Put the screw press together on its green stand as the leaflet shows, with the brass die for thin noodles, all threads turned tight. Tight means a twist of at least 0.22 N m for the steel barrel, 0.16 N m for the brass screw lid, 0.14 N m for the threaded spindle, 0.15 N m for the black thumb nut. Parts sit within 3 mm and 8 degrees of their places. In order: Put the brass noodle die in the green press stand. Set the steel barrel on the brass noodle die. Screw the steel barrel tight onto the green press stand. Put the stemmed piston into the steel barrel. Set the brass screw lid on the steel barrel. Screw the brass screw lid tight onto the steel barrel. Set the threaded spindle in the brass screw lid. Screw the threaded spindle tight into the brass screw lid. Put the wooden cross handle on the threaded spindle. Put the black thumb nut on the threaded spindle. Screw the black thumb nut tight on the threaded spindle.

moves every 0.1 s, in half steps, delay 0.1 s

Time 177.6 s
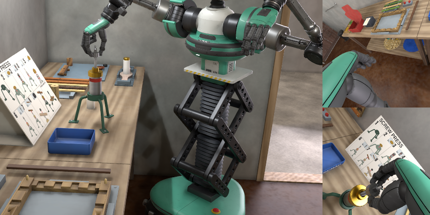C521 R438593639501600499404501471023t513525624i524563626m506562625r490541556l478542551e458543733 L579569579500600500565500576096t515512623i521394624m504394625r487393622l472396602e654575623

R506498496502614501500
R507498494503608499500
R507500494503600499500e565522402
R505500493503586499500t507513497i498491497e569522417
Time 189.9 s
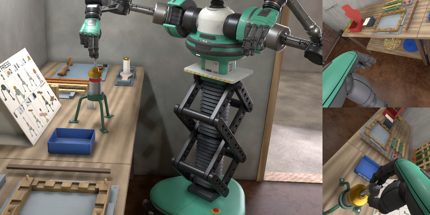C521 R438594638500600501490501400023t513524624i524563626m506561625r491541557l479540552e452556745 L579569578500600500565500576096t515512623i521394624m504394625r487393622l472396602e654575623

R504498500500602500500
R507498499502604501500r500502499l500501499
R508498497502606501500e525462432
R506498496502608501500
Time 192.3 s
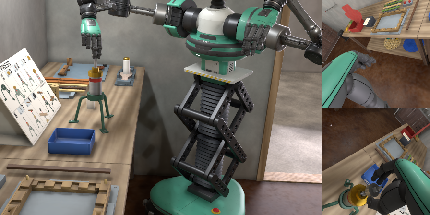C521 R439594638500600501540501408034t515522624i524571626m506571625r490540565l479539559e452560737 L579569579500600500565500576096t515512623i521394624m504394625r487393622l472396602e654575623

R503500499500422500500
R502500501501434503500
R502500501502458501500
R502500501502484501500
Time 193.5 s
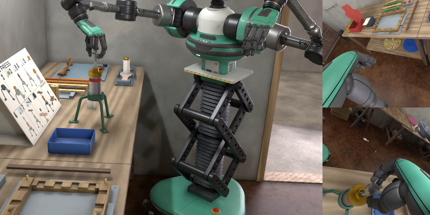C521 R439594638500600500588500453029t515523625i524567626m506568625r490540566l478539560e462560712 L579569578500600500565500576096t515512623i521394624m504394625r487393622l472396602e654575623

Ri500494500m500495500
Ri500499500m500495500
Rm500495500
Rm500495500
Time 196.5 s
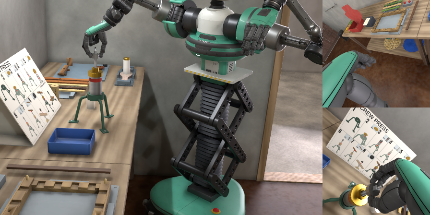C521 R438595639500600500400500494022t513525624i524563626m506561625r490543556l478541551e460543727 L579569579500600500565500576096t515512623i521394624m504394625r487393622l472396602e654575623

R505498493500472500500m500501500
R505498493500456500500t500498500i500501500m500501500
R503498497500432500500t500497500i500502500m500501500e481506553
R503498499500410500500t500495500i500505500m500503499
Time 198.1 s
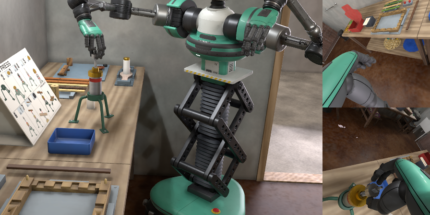C521 R439595638500600500564500423035t515521624i524570625m506571625r490540566l479540559e454561729 L579569578500600500565500576096t515512623i521394624m504394625r487393622l472396602e654575623

R499500502500500500500
Rt501502500
Rt501501500i500498500m500497500
Ri500496500m500495500
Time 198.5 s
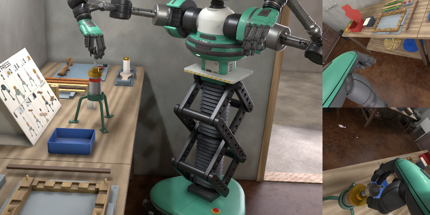C521 R439595638500600500564500423033t515522625i524570625m506571625r490540566l479539559e454560729 L579569579500600500565500576096t515512623i521394624m504394625r487393622l472396602e654575623

hold
Ri500496500m500495500
Ri500496500m500495500
Rm500495500
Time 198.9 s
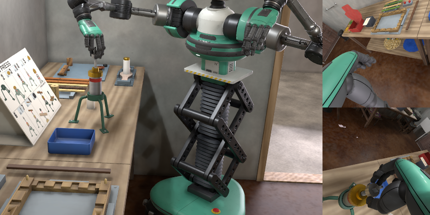C521 R439595638500600500564500423029t515522625i524566625m506566625r490540566l479539559e454560729 L579569579500600500565500576096t515512623i521394624m504394625r487393622l472396602e654575623

Ri500496500m500495500
Ri500501500m500495500
Rt500507499i499499500m500498499
Rt501515497i499496499m500496498r500500498l500500498
Rt501519495i499493498m500494496r500500497
Rt501514496i499495498m500495497l501500497
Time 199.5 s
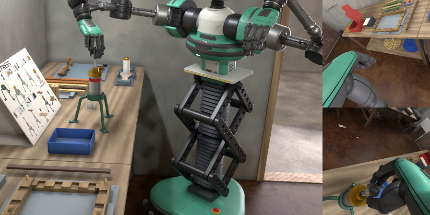C521 R439595638500600500564500423024t515523625i524564625m506562626r490540565l478539559e455560729 L579569578500600500565500576096t515512623i521394624m504394625r487393622l472396602e654575623

R502500501500504500500t501515497i499493498m499493497r500500497
R502498501500516500500m499492497r500500497l501501498
R500498500500536500500t502515497l501501498
R500498500500568500500r500500497l500500498e486486566
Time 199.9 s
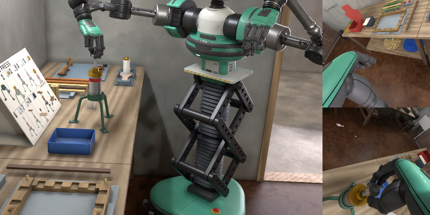C521 R439595638500600500560500420023t514524624i524563625m506562625r490540562l479540556e454560731 L579569578500600500565500576096t515512623i521394624m504394625r487393622l472396602e654575623

R500498500500592500500t503517496i499493498l500500498
R499498502498600499500t503518496m500492497r500501497l500500498e497468562
R502498501498598499500t503519495i498492498m500491497l500501498
R504498500500598500500t503520494i498491497m500490496
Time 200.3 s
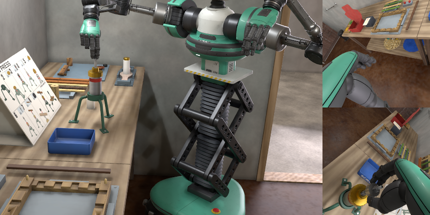C521 R439595638500600501503501400023t514525624i524563625m506561625r490540559l479540553e452556744 L579569579500600500565500576096t515512623i521394624m504394625r487393622l472396602e654575623

R504500500500598500500t503519495r499501498l500501499e512456492
R504500500500602500500t504519495l500501499
R505500498500608500500
R505500498502614501500r500502499
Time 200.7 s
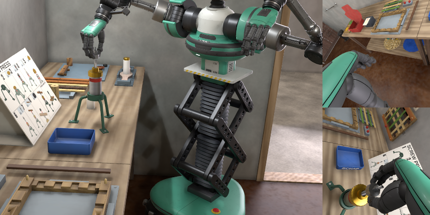C521 R438595639501600500435501424023t514525624i523563625m506562626r490541556l478541551e454548743 L579569579500600500565500576096t515512623i521394624m504394625r487393622l472396602e654575623

R505498498502618501500e537472405
R505500498502618501500t508519495m499488495 Le493508495
R505498498503618499500
R507498499503604499500t513518496m499486494e551508404
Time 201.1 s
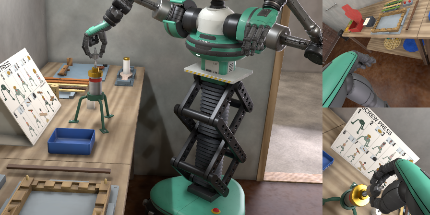C521 R438595639500600499400500499022t508526624i524562625m506563626r490543556l478542551e461542726 L579569579500600500565500576096t515512623i521394624m504394625r487393622l472396602e654575623

R506498501503560499500
hold
hold
Rt502514496i499494499
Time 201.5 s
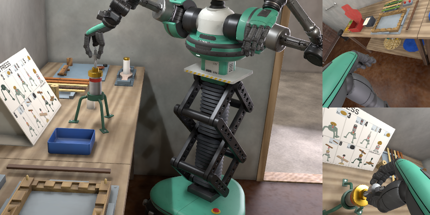C521 R438595638500600499410500545021t517527624i524561624m506565626r490543556l478542551e467544713 L579569578500600500565500576096t515512623i521394624m504394625r487393622l472396602e654576623

Rt500506498i499497499m500493497
Rt499500500i500500499m500501500
Rt500499500i500501500
R507498503500502500500t500498500i500502500m500501500
Rt500498500i500502500m500501500
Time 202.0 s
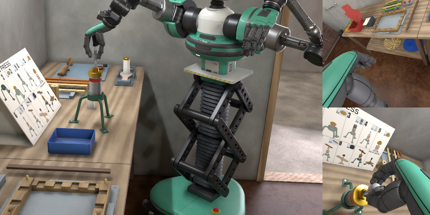C521 R438595638500600500411500545024t517526624i524563625m506567627r490543556l478542551e467544713 L579569578500600500565500576096t515512623i521394624m504394625r487393622l472396602e654576623

R505500502t500496500i499503500m500503500
Rt499493500i499509500m500509499r500498504l501498502
Rt498495500i499510500m500508498r500499504l500499503
Ri499509500m500504499r500498507l501498506
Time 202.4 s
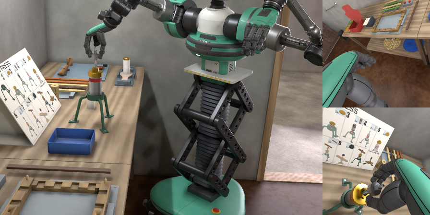C521 R439595639499600499411500545032t517522624i524568625m506571627r490543556l478541551e467544713 L579569578500600500565500576096t515512623i521394624m504394625r487393622l472396602e654576623

Ri500503500r500500504l500499505
R500490500i500499500l500499502
R500480500i501498500m500499500r500500502l500500502
R499470508r500500502
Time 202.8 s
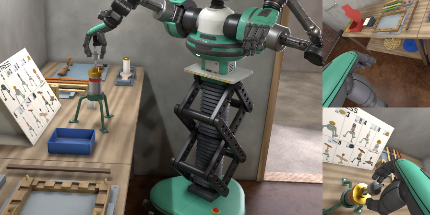C521 R439594639500600499411500545041t516519624i523575625m506575626r490541563l478539557e467544713 L579569579500600500565500576096t515512623i521394624m504394625r487393622l472396602e654576623

R496464518
R492474542500498500500r500500502l500500501
R486492572
R478510601501496498500r500499501l501500501e456492601
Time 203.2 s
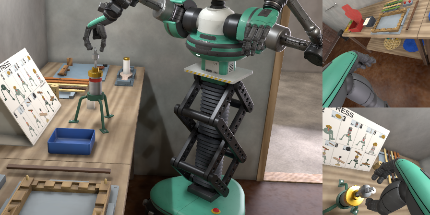C521 R439588643500600500411500545040t516519624i524574625m506575626r490541565l478539558e465541717 L579569578500600500565500576096t515512623i521394624m504394625r487393622l472396602e654576623

R470522618501496498500r500499501e457500619
R466528627500494500500e462514627
R466532629502492501500e471528631
R462536627503492499500e483538634
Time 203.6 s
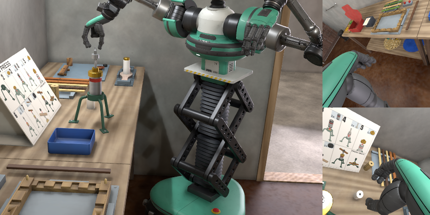C521 R433592667500600499409500542040t516519624i524574625m506575626r490540566l479539559e457541743 L579569579500600500565500576096t515512623i521394624m504394625r487393622l472396602e654576623

R458538626503492499500e493552630
R456540625502490501500e506562631
R456540625500488500500e521570627
R455540624501486498500
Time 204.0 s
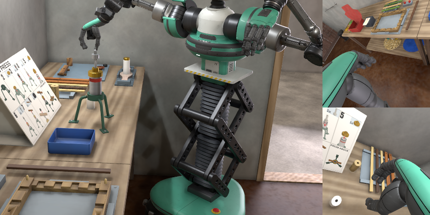C521 R424600695500600500406500535040t516519624i524574625m506575626r490540566l479539559e455552772 L579569578500600500565500576096t515512623i521394624m504394625r487393622l472396602e654576623

R453544623503486499500
R449544622502486501500
R449544622500484500500
R447544621500484500500e576588570
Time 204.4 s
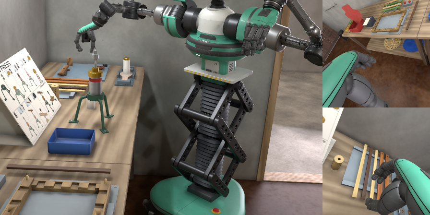C521 R414609721500600500403501524040t516519624i524574625m506575626r490540566l479539559e466572796 L579569579500600500565500576096t515512623i521394624m504394625r487393622l472396602e654576623

R447544621501484503500e576574555
R446546618501484503500e569556541
R444544618502486501500e557540529
R441546616502488501500e544530519
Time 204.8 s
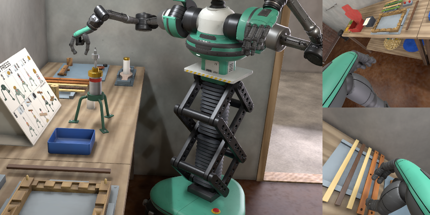C521 R403619747500600499401500512040t516519624i524574625m506575626r490540566l479539559e482588809 L579569579500600500565500576096t515512623i521394624m504394625r487393622l472396602e654576623

R439546615502488501500e533520514
R440546613500488500500e520510509
R438546613499490502500e506508501
R434546611499492502500e492500494
